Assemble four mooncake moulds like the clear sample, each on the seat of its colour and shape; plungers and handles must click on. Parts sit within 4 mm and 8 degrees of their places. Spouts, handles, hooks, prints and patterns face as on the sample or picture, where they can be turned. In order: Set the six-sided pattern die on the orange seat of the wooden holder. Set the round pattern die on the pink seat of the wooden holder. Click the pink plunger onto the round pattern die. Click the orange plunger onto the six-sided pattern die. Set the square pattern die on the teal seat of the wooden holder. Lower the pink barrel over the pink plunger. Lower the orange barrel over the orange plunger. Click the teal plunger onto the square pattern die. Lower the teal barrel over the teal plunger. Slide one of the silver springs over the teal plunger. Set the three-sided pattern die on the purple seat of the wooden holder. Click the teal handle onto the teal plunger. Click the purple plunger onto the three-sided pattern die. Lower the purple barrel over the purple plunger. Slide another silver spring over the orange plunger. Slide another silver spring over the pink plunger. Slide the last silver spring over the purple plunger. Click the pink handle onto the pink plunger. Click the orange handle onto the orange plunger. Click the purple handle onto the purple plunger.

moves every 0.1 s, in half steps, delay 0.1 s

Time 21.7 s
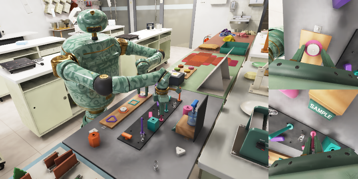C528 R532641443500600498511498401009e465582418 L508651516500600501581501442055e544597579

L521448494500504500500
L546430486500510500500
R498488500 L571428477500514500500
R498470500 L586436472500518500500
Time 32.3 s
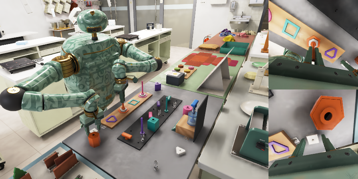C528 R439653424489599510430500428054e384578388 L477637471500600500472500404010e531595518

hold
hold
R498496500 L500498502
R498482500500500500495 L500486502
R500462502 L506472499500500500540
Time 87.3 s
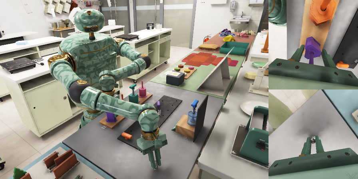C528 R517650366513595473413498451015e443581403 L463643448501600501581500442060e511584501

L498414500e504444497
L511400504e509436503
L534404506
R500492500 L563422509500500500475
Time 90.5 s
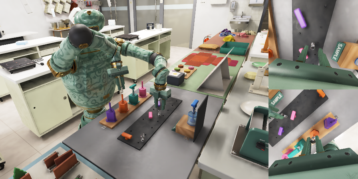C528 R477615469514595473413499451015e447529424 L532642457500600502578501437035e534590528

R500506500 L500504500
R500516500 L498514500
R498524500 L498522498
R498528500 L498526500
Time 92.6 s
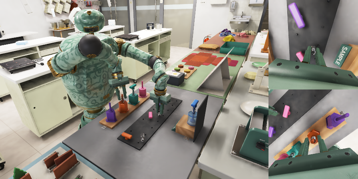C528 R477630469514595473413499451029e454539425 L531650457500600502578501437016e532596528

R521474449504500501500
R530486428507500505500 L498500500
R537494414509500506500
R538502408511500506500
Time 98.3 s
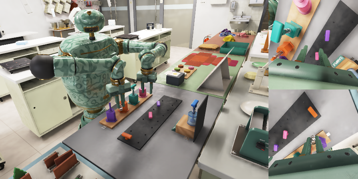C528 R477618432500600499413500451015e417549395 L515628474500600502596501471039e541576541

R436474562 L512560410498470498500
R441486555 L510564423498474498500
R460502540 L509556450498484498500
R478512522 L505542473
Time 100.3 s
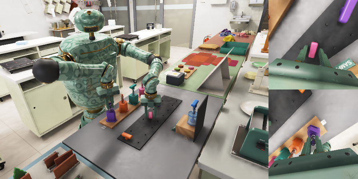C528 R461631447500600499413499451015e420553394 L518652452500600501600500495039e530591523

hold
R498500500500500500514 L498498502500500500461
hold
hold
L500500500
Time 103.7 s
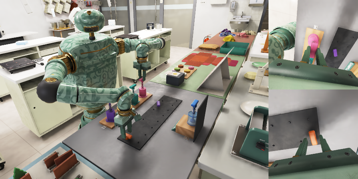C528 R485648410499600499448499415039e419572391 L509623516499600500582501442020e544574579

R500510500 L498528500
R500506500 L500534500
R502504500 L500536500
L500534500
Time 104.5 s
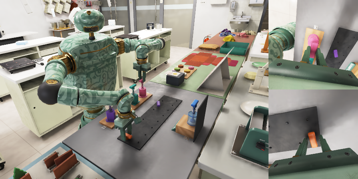C528 R485651410499600499448499415039e419574391 L508624516499600500582501442020e544575578

hold
hold
L500500500500500500500
hold
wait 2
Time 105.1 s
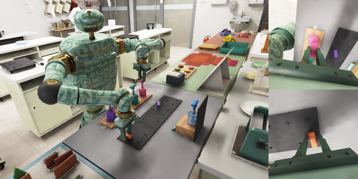C528 R485650410499600499448499415039e419574391 L508624516500600501582501442020e544575578

R498500502500498500461 L500500500500500500514
hold
R500500500500500500500
hold
R500498500 L498498500
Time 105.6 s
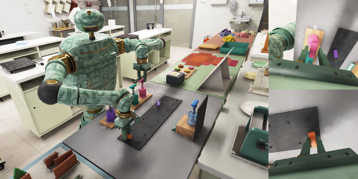C528 R485650410499600499449499414020e419574391 L509624516500600501582501442034e544575578

R498486502 L498484500498500500500
R499472504 L500468500
R497458517500490500500 L508452488498496500500
R494454532500478500500 L519444472500492500505
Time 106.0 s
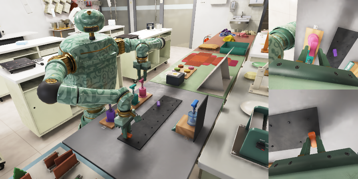C528 R485648410500600499449499414020e419572391 L509621516499600500582500442034e544573579

R492454544500468500500 L537468447502484500500
R493456550500464500500 L552504428502474500500
R493460550500462502500 L559538420500468500500
R493464550502462502500 L559558422500464500500
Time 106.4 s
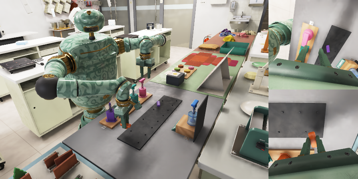C528 R484638418500600498467498406020e419568391 L516615506500600501588501452039e545568571

R492466548502462500500 L552572428500462500500e501552447
R492468548500462500500 L549578432500462498500e497558448
R492470548500462500500 L544584439500466498500
R492470548500460502500 L537588449500468498500
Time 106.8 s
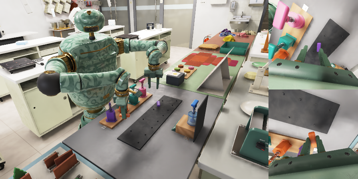C528 R482631428500600499494499400020e421565392 L527629490499600502597501476039e545577560

R492472546500462502500 L524574465498478498500
R492472548500462500500 L513554481498488498500
R493472550500462500500 L505530495
R491472550502462500500
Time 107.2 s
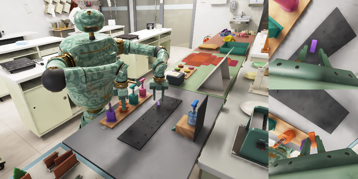C528 R481625438500600498522498402020e425562394 L533644483499600502600501492039e543586553

R492474548502462500500 L500502500
R492476548500462500500
R493476552500462500500e530478519
R492476554500462500500
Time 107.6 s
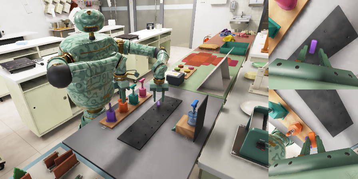C528 R480620448500600499548499412020e430559397 L533645482500600501600500492039e543587553

R490476557500462502500
R490476559500462500500
R491484561500462500500
R490490559502466500500
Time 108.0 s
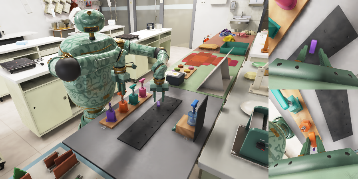C528 R478615460500600498570499429020e437555401 L533645482500600501600500492039e543587553

R492504546502476502500
R495514529502488500500
R496514513500496500500
hold
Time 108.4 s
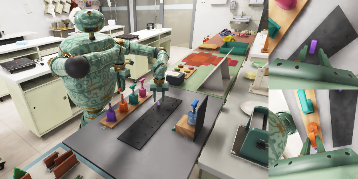C528 R477616469500600499582499443020e444556406 L533645482500600501600500492039e543587553

hold
hold
R500512502502500498500 L498508500
R500524502 L498516500
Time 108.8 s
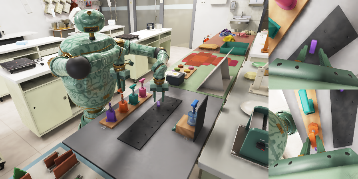C528 R477617470500600499582499443020e444556406 L533645482500600501600500492039e543587553

R500528500502500500500 L498520500
R500524500 L500520500
R498524502 L498520502
R498526502 L498516500
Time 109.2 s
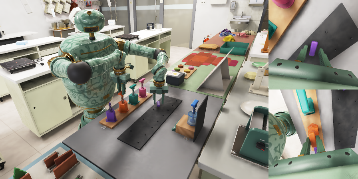C528 R477622470501600500582499443020e445561405 L533650482500600501600500492039e543590553

R498526500 L500508500
R498532500 L500506500
R498534500
R498532500
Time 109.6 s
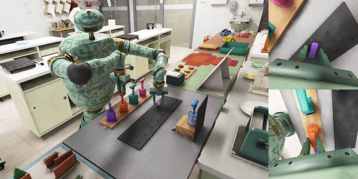C528 R477623470501600499582498443020e445562405 L532652483500600501600500492039e542591553

R498518500
R498504500
R498500500
hold
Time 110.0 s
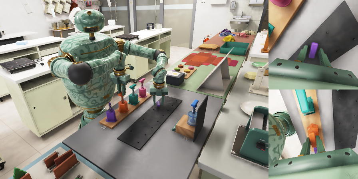C528 R477623470501600499582499443020e445562405 L533652482500600501600500492039e542592553

R498500502
hold
R498500502502500500514 L500500500500500500461
hold
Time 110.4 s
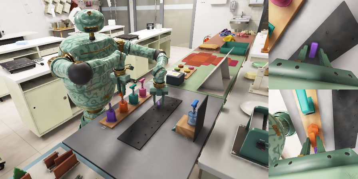C528 R477623470501600499582499443020e445562405 L533652482500600501600500492037e542591553

hold
hold
R500496500 L498498502
R500486500 L498486500
R497474496 L496470499
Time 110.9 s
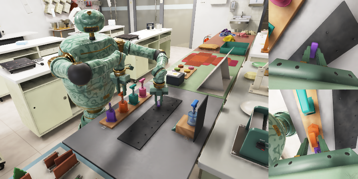C528 R477623470501600500582499443034e445562405 L533652483500600501600500492020e542591553

R488462480 L482450493500506500500
R474456458 L467438484500516500500
R462458438 L451430474500524500500
R454464425498500500500 L440430470500528500500
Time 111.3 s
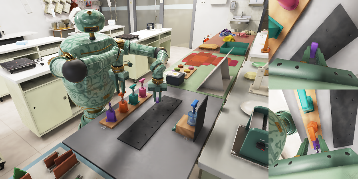C528 R474616466501600500582499443034e439557402 L529643481500600501599500487020e543586551

R451472417 L435432467500532500500
R448478414498500502500 L433434467502534500500
R448486414 L433436465500534500500
R448492414 L430438464500534500500
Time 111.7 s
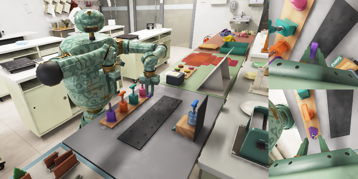C528 R465610449501600500582499443034e419556393 L517629474500600501594500466020e542576541

R451506419498500502500 L431444466500530502500e476468443
R456518427 L435452469500526500500e474474448
R471526452 L451472476500518500500
R486526476 L469490485500510500500
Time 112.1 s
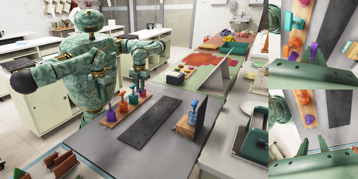C528 R455611433500600500582500443034e398562389 L503617467500600501584500446020e537569530

R497518494 L487500494
R500506500
hold
hold
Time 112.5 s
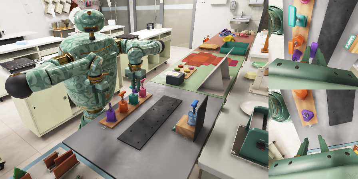C528 R453615430500600500582500443034e394565388 L499616464500600501582500442020e535568526

B500497500
B500489500
B500482500
B500483500
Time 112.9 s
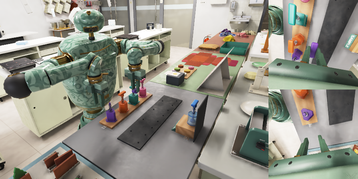C528 R452614428500600499582500443034e393565387 L498616463500600501582500442020e534568525

hold
hold
hold
hold
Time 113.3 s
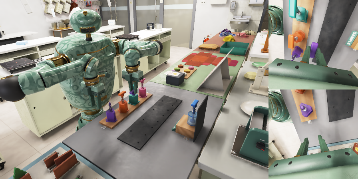C528 R449614425500600499582500443034e391565383 L496616460500600501582500442020e531568521

hold
hold
L500498502
hold
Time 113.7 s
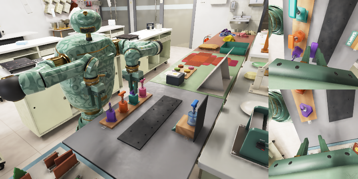C528 R449614425500600500582500443034e391565383 L495616460500600501582500442020e531568521

hold
hold
B502500500
B506500500
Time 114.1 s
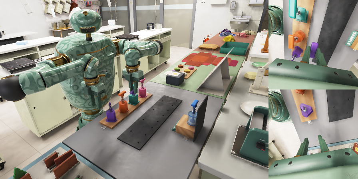C528 R449614425500600500582500443034e391565383 L495616460500600501582500442020e531568521

B510500500
B511500500
hold
hold
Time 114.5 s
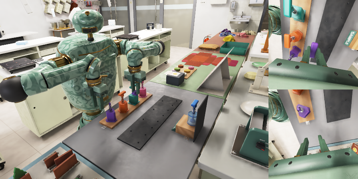C528 R453615423500600500582500443034e394565382 L499616457500600501582500442020e534568519

hold
hold
hold
hold
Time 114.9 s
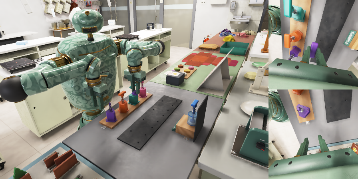C528 R452614423500600500582500443034e394565381 L498616457500600501582500442020e534568519

hold
hold
B502499500
B507497500
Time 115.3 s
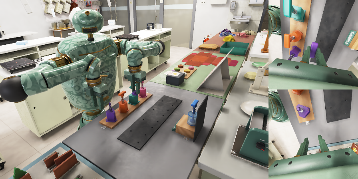C528 R452614423500600500582500443034e394565381 L499616457500600501582500442020e534568519

B511495500
B513494500
B510495500
hold
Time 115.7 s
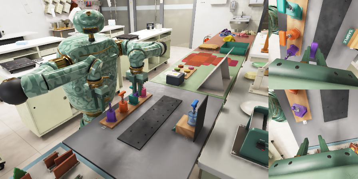C528 R455615418500600500582500443034e396565378 L501616453500600501582500442020e536568516

hold
hold
hold
hold
